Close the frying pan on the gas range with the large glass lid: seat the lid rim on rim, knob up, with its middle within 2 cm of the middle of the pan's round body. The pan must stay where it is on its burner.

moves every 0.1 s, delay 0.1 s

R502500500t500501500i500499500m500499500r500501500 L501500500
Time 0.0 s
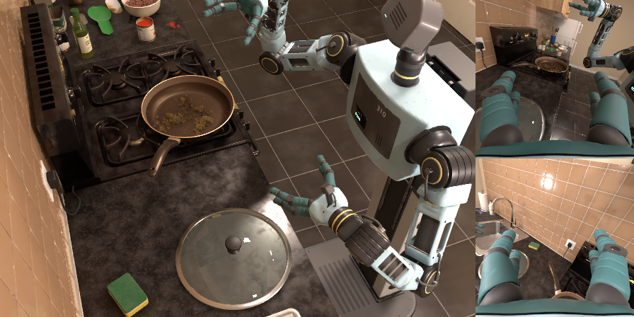C548 R494674519440507421422473557112t519434631i519566631m481566631r481434631e531744578 L536718425447513584581480555112t519566631i519434631m481434631r481566631e609771396

R501505493501500499500t500512500i500488500m500488500r500512500
R499515482502500498500
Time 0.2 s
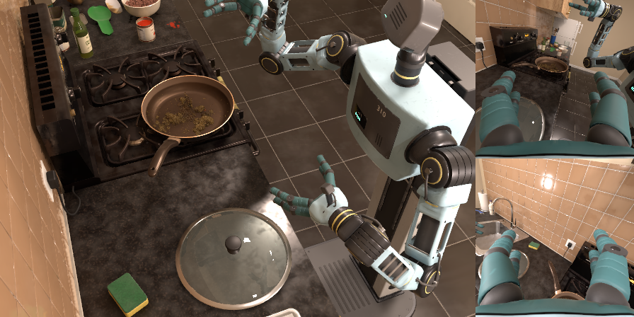C548 R494674518440507421422473557112t519435631i519565631m481565631r481435631e531745578 L536718425447513584581480555112t519566631i519434631m481434631r481566631e609771396

R498525470503500496500t500511499i500489499m500489499r500511499
R498534462504500494500t500511499i500490499m500490499r500510499
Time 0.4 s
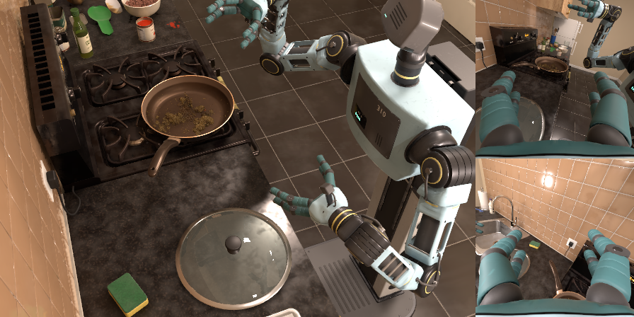C548 R494677515440509421422473556094t519445631i519556632m481556632r481444632e531745578 L536718425447513584581480555112t519566631i519434631m481434631r481566631e609771397

R498539457506500493500t500512500i500489500m500489500r500511500
R499542455507500491500t500513500i500488500m500488500r500512500 L502499500
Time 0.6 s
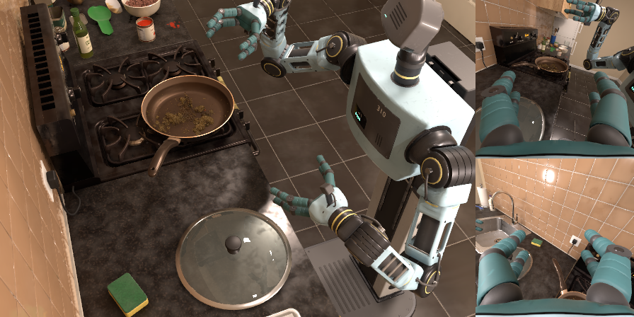C548 R493683508440513421421475556083t519452631i519550631m481550631r481450631e532747577 L536718425447513584581479555112t519566631i519434631m481434631r481566631e609771396

R500543454508500491500t500504500i500494500m500494500r500506500e497499498 L502499500
R501545454508501490500t500515499i500477498m500477498r500523498e493497494
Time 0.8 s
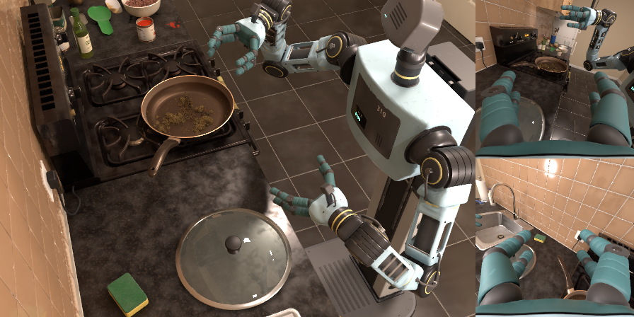C548 R492691500441520422420476555068t519459631i519543631m481543631r481457631e533748577 L536718425447513584581479555112t519566631i519434631m481434631r481566631e609771396

R502545453508501489500t500503500i500496500m500496500r500504500e488496488
R503545453509501489500t500515498i500479497m500479497r500521497e485496484
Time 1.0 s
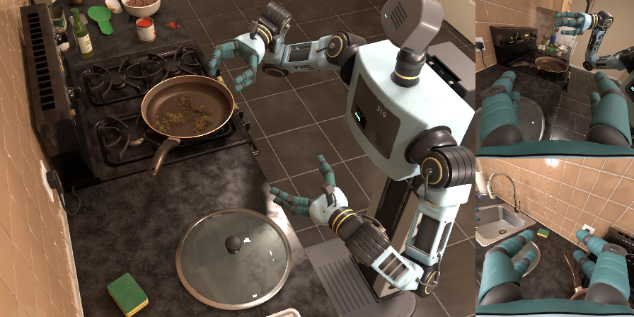C548 R492699492442527424419478554053t519465631i519534631m481534631r481466631e532747577 L536718425447513584581479555112t519566631i519434631m481434631r481566631e609771396

R504545454509500488500t500495500i500506500m500506500r500494500e483498478
R505546455509500488500e483501472
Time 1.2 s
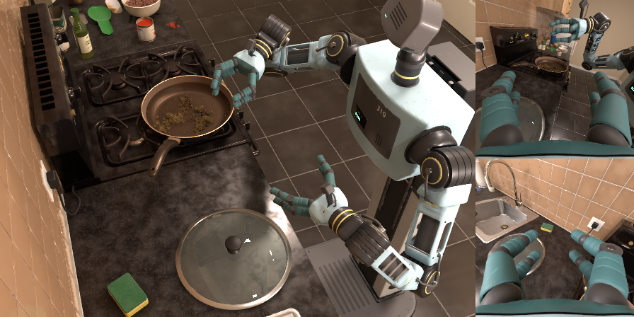C548 R493707484443535425418481554042t519470630i519528630m481528630r481472630e530747574 L536718425447513584581479555112t519566631i519434631m481434631r481566631e609771396

R505546455509500488500e485505467
R506547456510500488500e487507464
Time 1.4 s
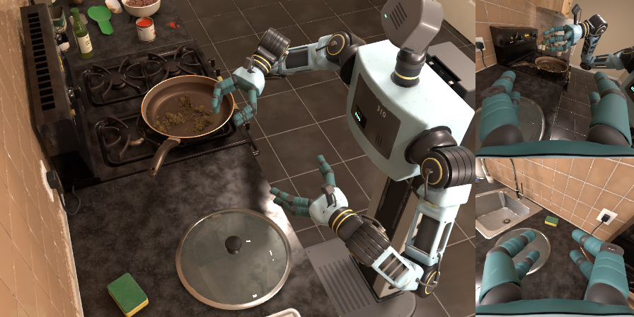C548 R493715476446543428417484553055t519463631i519535631m481535631r481465631e527747570 L536718425447513584581479555112t519566631i519434631m481434631r481566631e609771396

R507547456510500488500
R509547456509500489500
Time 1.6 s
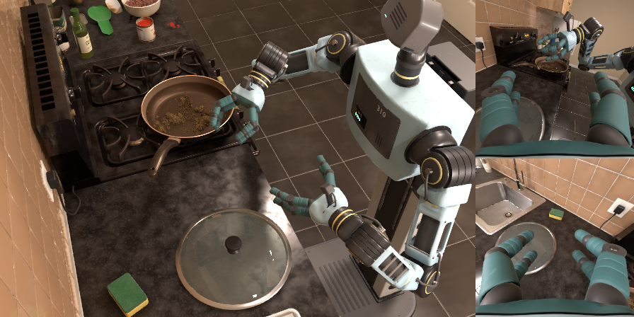C548 R494724468449551430416487552060t519462631i519538631m481538631r481462631e524748563 L536718425447513584581479555112t519566631i519434631m481434631r481566631e609771396

R510547457509500489500
R510548457508501489500
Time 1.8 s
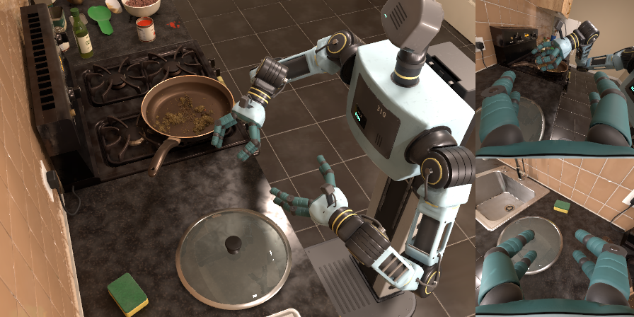C548 R495732460453558433415490552060t519462631i519538631m481538631r481462631e523749557 L536718425447513584581479555112t519566631i519434631m481434631r481566631e609771397

R511548458508501489500
R512549458508501490500e504512462
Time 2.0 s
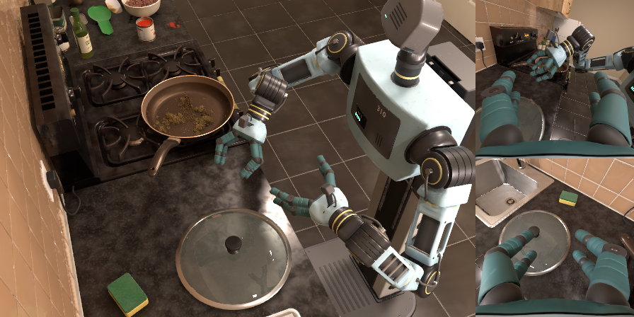C548 R497741453456564437415493552060t519462631i519538631m481538631r481462631e522751550 L536718425447513584581479555112t519566631i519434631m481434631r481566631e609771396

R512547461507500491500e506512465
R512544463506500492500e508511468
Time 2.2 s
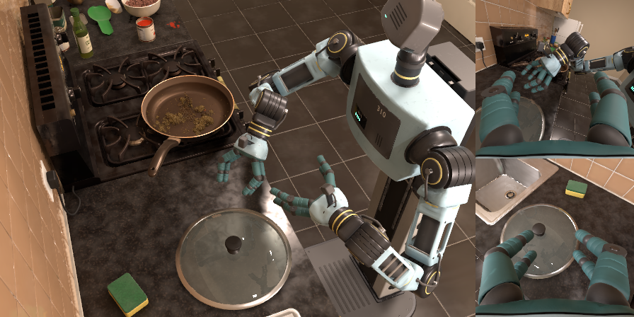C548 R499750445460570440415496552060t519462631i519538631m481538631r481462631e522752544 L536718425447513584581479555112t519566631i519434631m481434631r481566631e609771396

R511539468505500494500
R511534473504500495500
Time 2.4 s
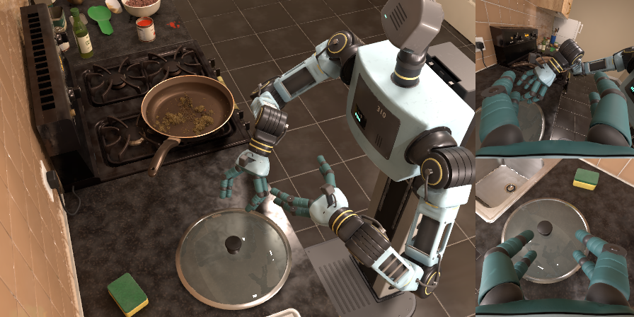C548 R501757439464574443415498552060t519462631i519538631m481538631r481462631e524754538 L536718425447513584581479555112t519566631i519434631m481434631r481566631e609771396

R508524482
R505513491
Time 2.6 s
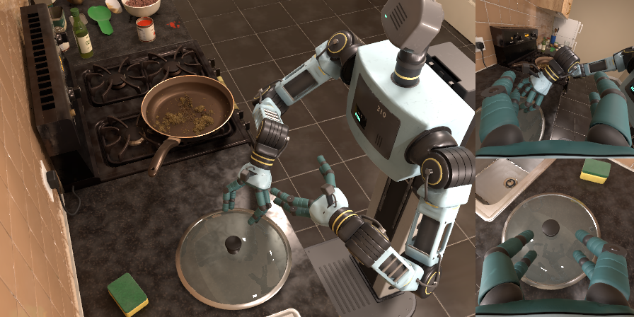C548 R503763434466576445415499552060t519462631i519538631m481538631r481462631e525755534 L536718425447513584581479555112t519566631i519434631m481434631r481566631e609771396

hold
hold
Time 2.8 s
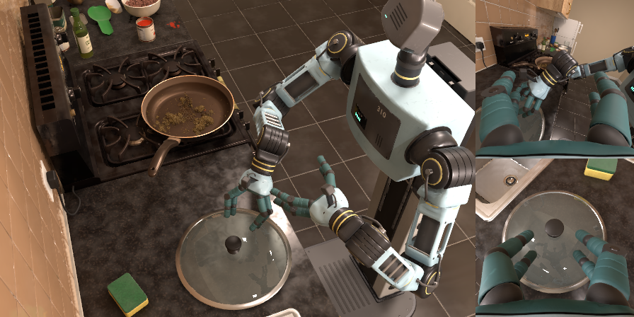C548 R503765433466577445415499552060t519462631i519538631m481538631r481462631e526756532 L536718425447513584581479555112t519566631i519434631m481434631r481566631e609771396

hold
hold
hold
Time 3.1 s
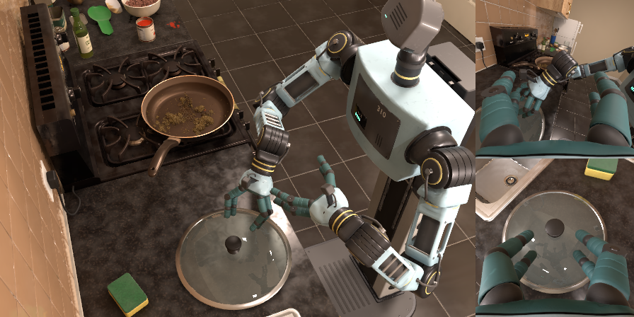C548 R503766433466577445415500552060t519462631i519538631m481538631r481462631e526756532 L536718425447513584581479555112t519566631i519434631m481434631r481566631e609771396

hold
R501499502
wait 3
R496506494502500498500t500505500i500495500m500495500r500505500
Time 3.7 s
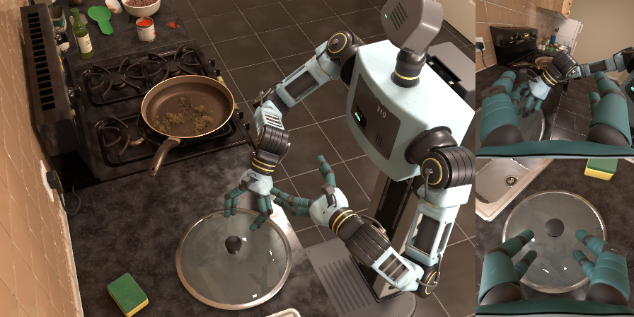C548 R503765433466577445415500552060t519462631i519538631m481538631r481462631e526756532 L536718425447513584581479555112t519566631i519434631m481434631r481566631e609771397

R492514487504500497500
R489522482507500495500t500505500i500495500m500495500r500505500
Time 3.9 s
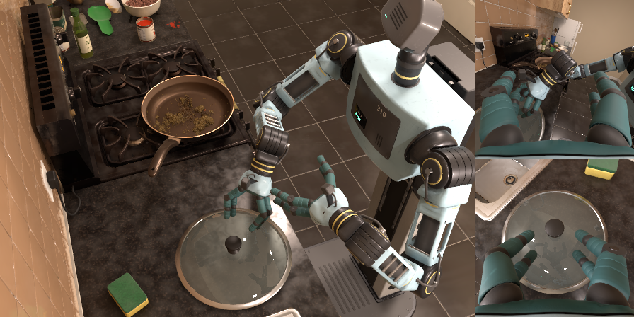C548 R503767432467578446415500552056t519464631i519536631m481536631r481464631e526756531 L536718425447513584581480555112t519566631i519434631m481434631r481566631e609771397

R489525482508500495500i500495500m500495500r500505500
R490524484506500496500t500508499i500488498m500488498r500512498
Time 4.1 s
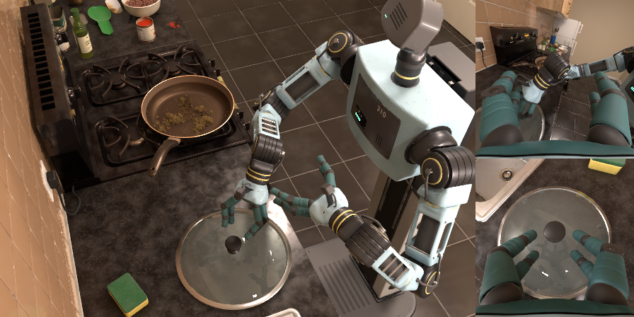C548 R501771428470581450415500552051t519467631i519534631m481534631r481466631e526755528 L536718425447513584581479555112t519566631i519434631m481434631r481566631e609771396

R492521488504500497500t500503500i500495500m500495500r500505500
R494517491t500499501i500502501m500502501r500498501
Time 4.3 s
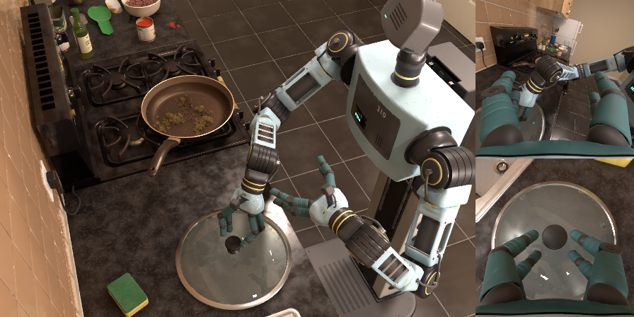C548 R499775425472584453415500552041t519471630i519528630m481528630r481472630e526753524 L536718425447513584581479555112t519566631i519434631m481434631r481566631e609771396

R496513494
R498508497
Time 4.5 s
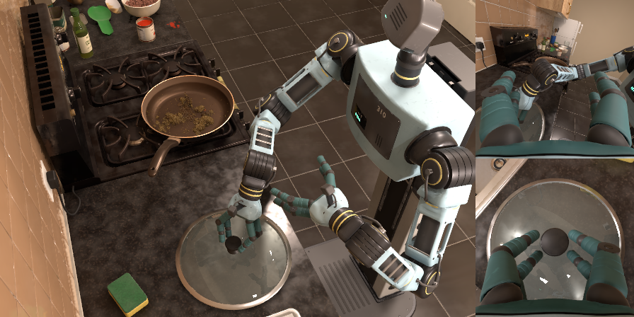C548 R498778424473585454415501552044t519469631i519529631m481529631r481471631e526753522 L536718425447513584581479555112t519566631i519434631m481434631r481566631e609771396

Rt500499500i500502500m500502500r500498500
Rm500502500
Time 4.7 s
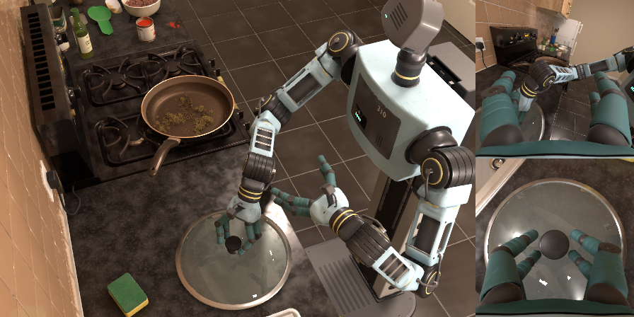C548 R497779423472584454415500552047t519468632i519531631m481530631r481469631e526753521 L536718425447513584581480555112t519566631i519434631m481434631r481566631e609771396

Rt500507500i500493500m500494500r500506500
Rt500512500i500488500m500488500r500512500
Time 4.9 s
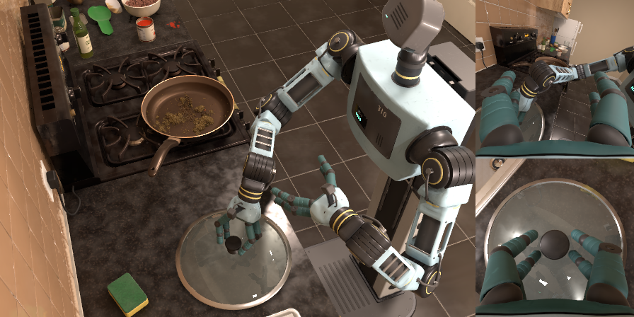C548 R497779423472584454415500552048t519468631i519532631m481531631r481469631e526753521 L536718425447513584581480555112t519566631i519434631m481434631r481566631e609771397

Rt500513500i500488500
Rt500512500i500487500m500488500r500513500
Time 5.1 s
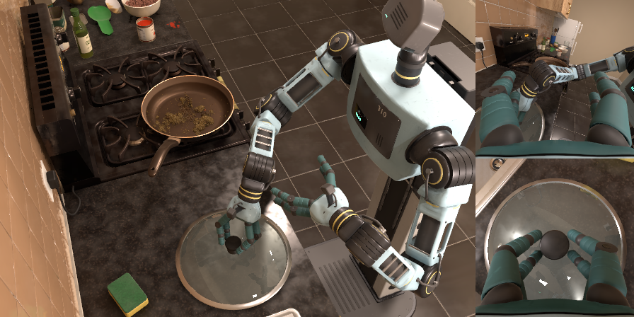C548 R497779423472584454415500552032t519476632i519524631m481527631r481473631e526753521 L536718425447513584581480555112t519566631i519434631m481434631r481566631e609771397

Rt500502499i500498499m500494500r500506500
Rt500507497i500489496m500493498r500507498
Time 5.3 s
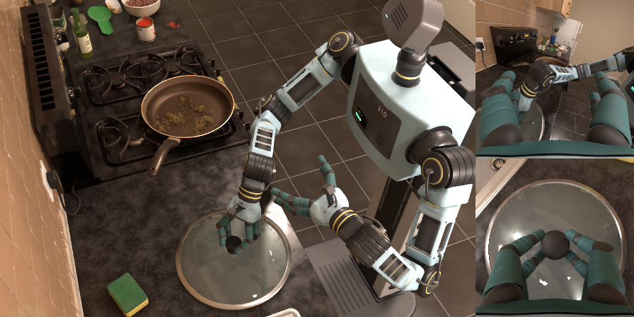C548 R498779423472584454415500552028t519479633i519523633m481522631r481479632e526753521 L536718425447513584581480555112t519566631i519434631m481434631r481566631e609771397

Rt500513494i500479491m500487494r500513494
Rt500517493i500474489m500481492r500519492
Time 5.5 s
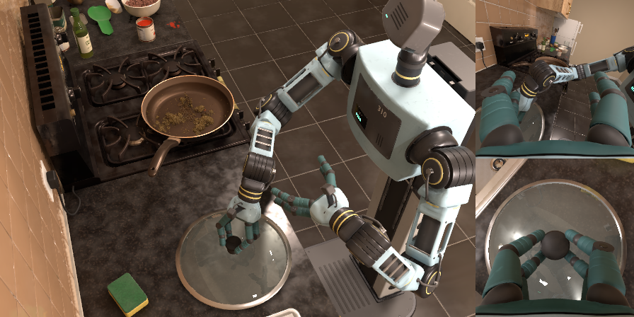C548 R497779423472584454415500552027t519479631i519522632m481520631r481480631e526753521 L536718425447513584581479555112t519566631i519434631m481434631r481566631e609771397

R500502502m500486495r500514494
R501496503t499516494i500475489r500511496e501501498
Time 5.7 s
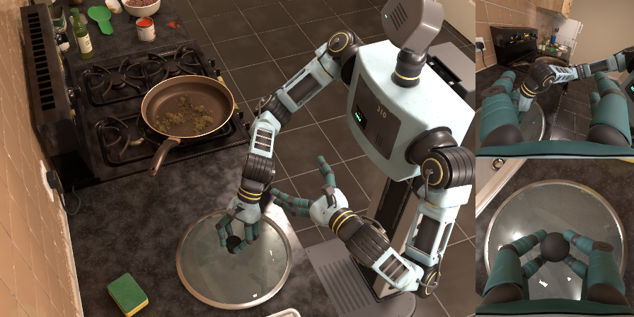C548 R497779422473584454415500552022t519481630i519519631m481513627r481487628e526753521 L536718425447513584581479555112t519566631i519434631m481434631r481566631e609771396

R501488503i500476490m500496499e500499497
R501475503m500498500r500506499
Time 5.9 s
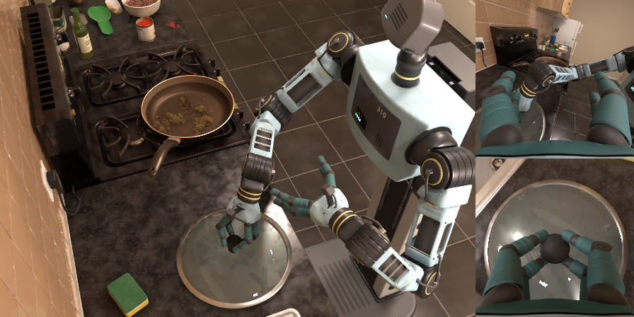C548 R497779423473585454415501552018t519483629i519517630m481510627r481490627e526753520 L536718425447513584581479555112t519566631i519434631m481434631r481566631e609771396

R501464503
R501456506i500477489m500496499r500504499
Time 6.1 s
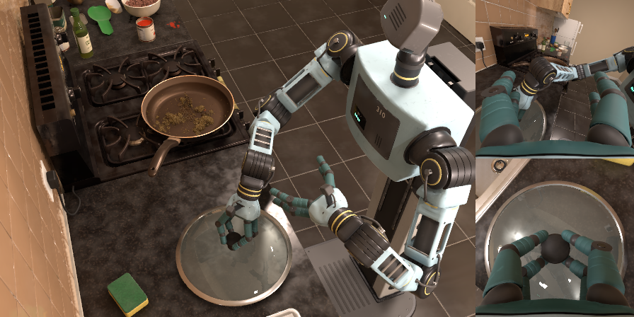C548 R497775423473585454415501552018t519484629i519518630m481510627r481490627e526753520 L535718425447513584581479555112t519566631i519434631m481434631r481566631e609771396

R500457508
R499468507
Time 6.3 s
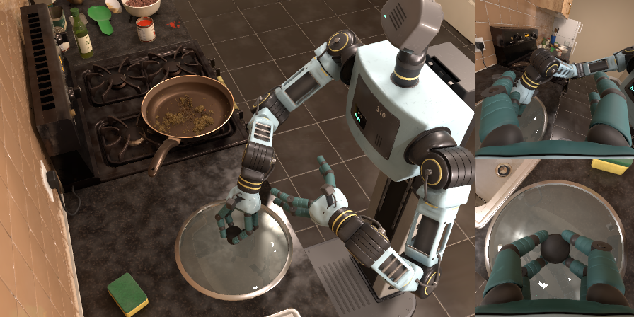C548 R497768424473584454415501552018t519484630i519518630m481511627r481490628e524750520 L536718425447513584581479555112t519566631i519434631m481434631r481566631e609771396

hold
R500493502
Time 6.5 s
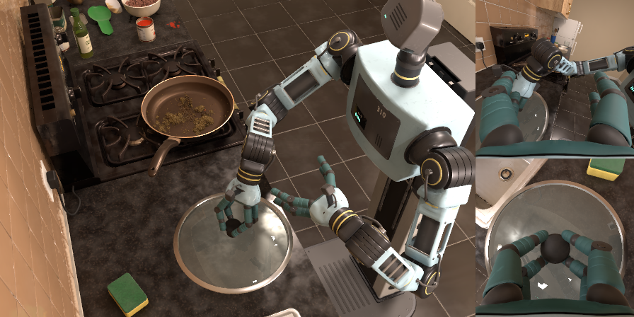C548 R497763425472584454415500552018t519484630i519518630m481511627r481490628e523748519 L536718425447513584581479555112t519566631i519434631m481434631r481566631e609771396

hold
hold
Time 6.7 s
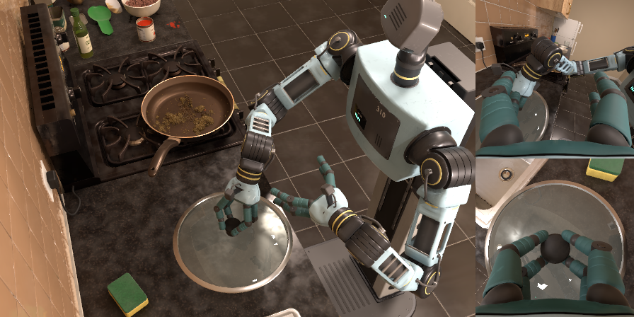C548 R497763425473584454415501552018t519484630i519518630m481511627r481490628e523747519 L536718425447513584581479555112t519566631i519434631m481434631r481566631e609771396

R500483508500502500500e499497498
R498469514500504500500e494491500
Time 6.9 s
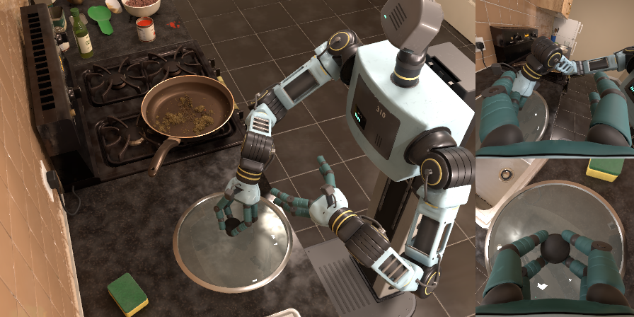C548 R497762425473584454415501552018t519484630i519518630m481511627r481490628e522747519 L536718425447513584581479555112t519566631i519434631m481434631r481566631e609771396

R495456524500507500500e486480507
R492452532500509501500e479471516
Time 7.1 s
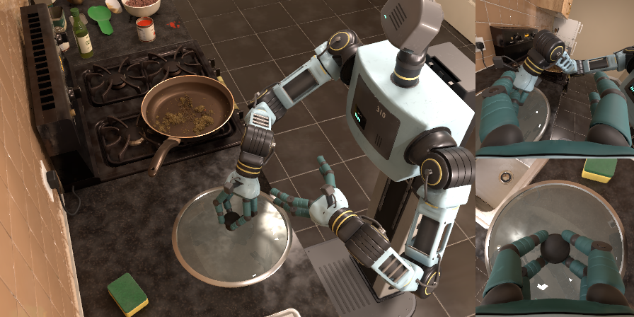C548 R496757427471584455416501554018t519484630i519518630m481511627r481490628e522746519 L536718425447513584581479555112t519566631i519434631m481434631r481566631e609771397

R489454542500511500500i500476488m500496499e478470525
R487459549500512500500e480472533
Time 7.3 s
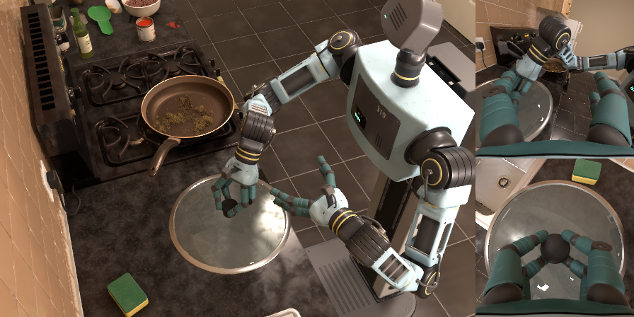C548 R494749433468584456419500559018t519484630i519518630m481511627r481490628e519742521 L536718425447513584581479555112t519566631i519434631m481434631r481566631e609771397

R485468556500514500500e484477540
R483476560501514500500e487479546
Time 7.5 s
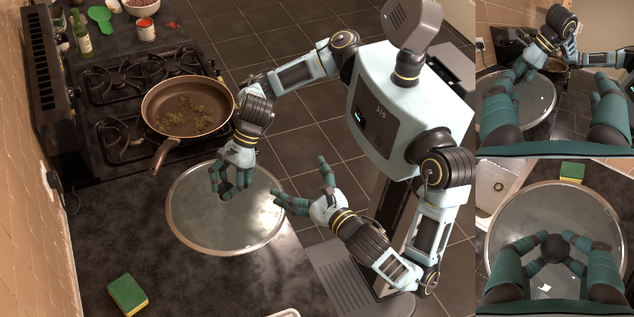C548 R492742441465584458424501565018t519484630i519518630m481511627r481490628e515738527 L536718425447513584581479555112t519566631i519434631m481434631r481566631e609771397

R482485564501515500500e492484551
R482491565501516499500m500497499r500503499e498490551
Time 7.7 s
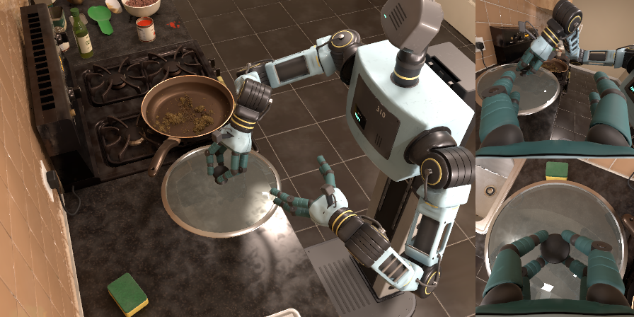C548 R488739451462584462430500571018t519484630i519518630m481511627r481490628e513734535 L536718425447513584581479555112t519566631i519434631m481434631r481566631e609771397

R482495566500516499500
R482497565501516499500
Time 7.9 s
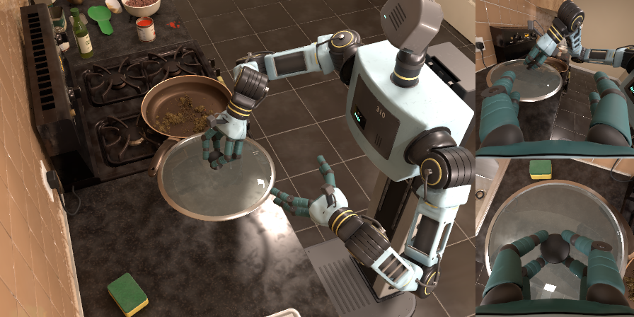C548 R485737463459584465437501577018t519484630i519518630m481511627r481490628e512732544 L536718425447513584581479555112t519566631i519434631m481434631r481566631e609771396

R482498565501517500500
R482498565501517500500
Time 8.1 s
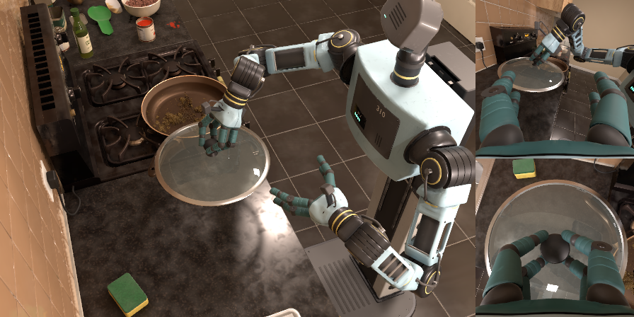C548 R481737474456584469444501583018t519483630i519517630m481511627r481490628e513732553 L536718425447513584581479555112t519566631i519434631m481434631r481566631e609771397

R482498565501517500500
R482498565501517500500
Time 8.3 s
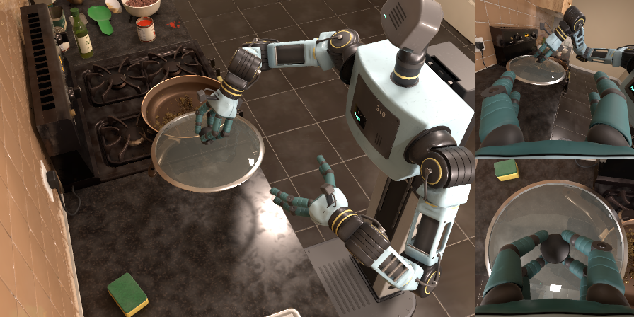C548 R478737485453584474453501588018t519483630i519517630m481511627r481490628e515731561 L536718425447513584581479555112t519566631i519434631m481434631r481566631e609771397

R482498565501517500500e520496541
R483498565501516500500
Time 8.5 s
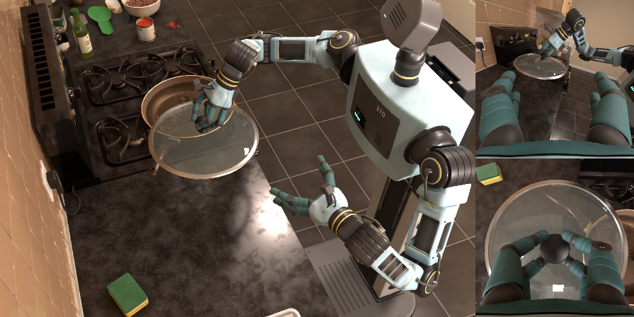C548 R474737496451584479462501592018t519483630i519517630m481511627r481490628e518731569 L536718425447513584581479555112t519566631i519434631m481434631r481566631e609771397

R483498564501515500500
R482498564501515500500t500514494m500498500r500503500
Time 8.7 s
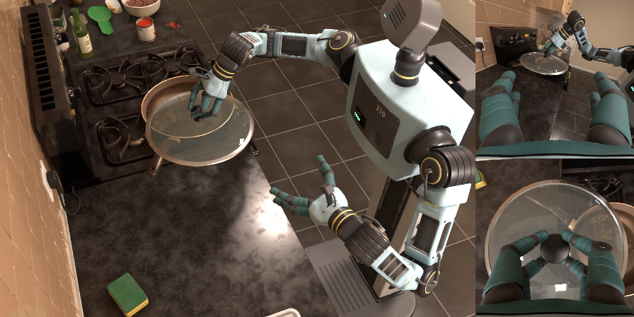C548 R471738507449584483471501596018t519483630i519517630m481511627r481490628e522730576 L536718425447513584581479555112t519566631i519434631m481434631r481566631e609771397

R483500564501514500500
R483502564500513500500
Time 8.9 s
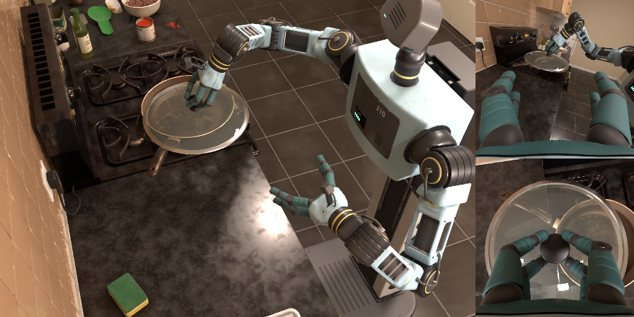C548 R467738518448585488479501598018t519484630i519517630m481511628r481490628e527728583 L536718425447513584581479555112t519566631i519434631m481434631r481566631e609771397

R484507562500512500500
R484511560501511500500e529480527
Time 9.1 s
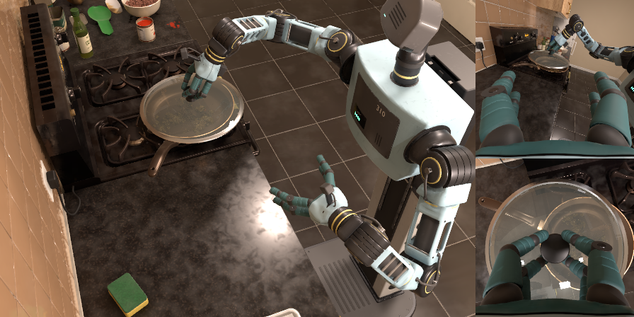C548 R464739530448585492487501599018t519484629i519517630m481511628r481490628e532724589 L536718425447513584581479555112t519566631i519434631m481434631r481566631e609771397

R487518552501508500500e528477523
R489523543e525475518
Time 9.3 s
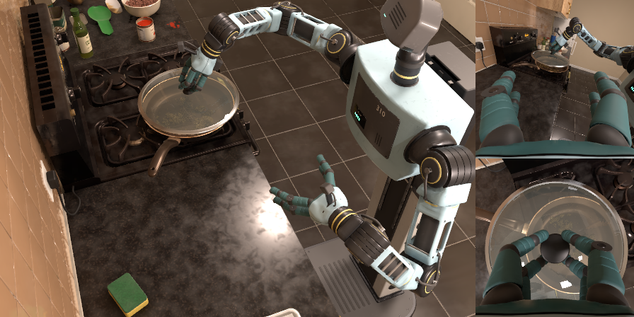C548 R460742540447585495493501600018t519484629i519517630m481511628r481490629e538720595 L536718425447513584581479555112t519566631i519434631m481434631r481566631e609771397

R494525531e520476512
R497523520
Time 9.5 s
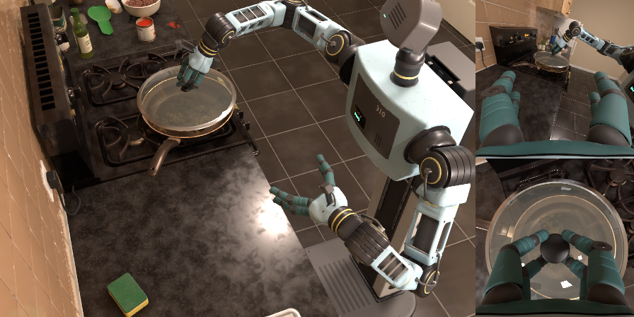C548 R458746548447585497495501600017t519484629i519517630m481511628r481490629e542716599 L536718426447513584581479555112t519566631i519434631m481434631r481566631e609771396

R501515510
R502507503
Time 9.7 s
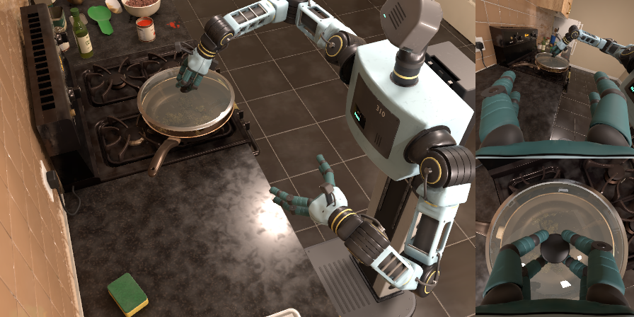C548 R457751551447585497495501600017t519484629i519517630m481511628r481490629e545712600 L536718426447513584581479555112t519566631i519434631m481434631r481566631e609771396

hold
hold
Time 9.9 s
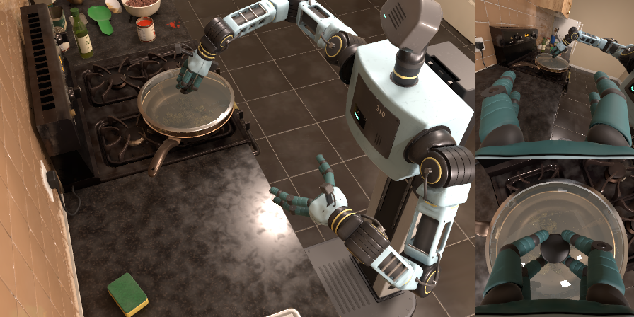C548 R457752552447585497495501600017t519484629i519517630m481511628r481490629e546711601 L536718425447513584581479555112t519566631i519434631m481434631r481566631e609771396

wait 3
R503496499
R504496498
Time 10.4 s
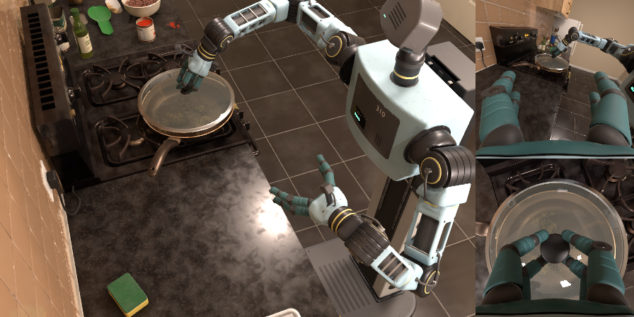C548 R457753551447585497495501600017t519484629i519517630m481511628r481490629e546711601 L536718425447513584581479555112t519566631i519434631m481434631r481566631e609771396

hold
R503496498
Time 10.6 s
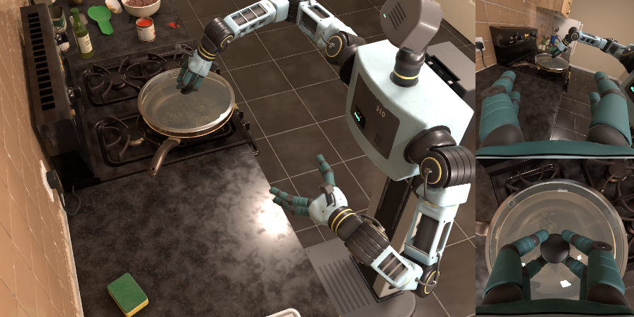C548 R457752551447585497495501600017t519484629i519517630m481511628r481490629e546711601 L536718425447513584581479555112t519566631i519434631m481434631r481566631e609771396

hold
hold
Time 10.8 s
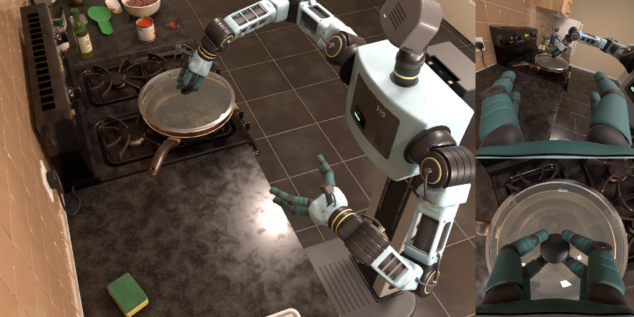C548 R457752551447585497495501600017t519484629i519517630m481511628r481490629e546711601 L536718425447513584581479555112t519566631i519434631m481434631r481566631e609771396

hold
R503503500500500500500t499514494i501476488m501498500r501503499
R503509501499500499500
